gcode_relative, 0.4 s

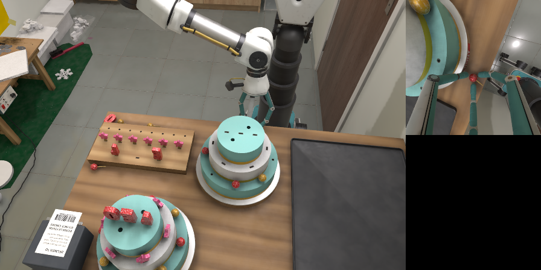R 391 -72 839, 23 6 -97, -97 11 -23, 28, tips 0 -20 200, 18 10 200, -18 10 199. Base. Camera 1039 -29 1638, -58 -20 -79, -27 96 -4

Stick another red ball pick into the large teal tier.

G91 G1 X0.0 Y0.0 Z0.0 A0.0 B0.0 C0.0 S2.0
M100 (thumb) 0.0 10.6 -3.2
M100 (index) -12.2 -6.7 -4.0
M100 (middle) 12.0 -6.7 -4.1
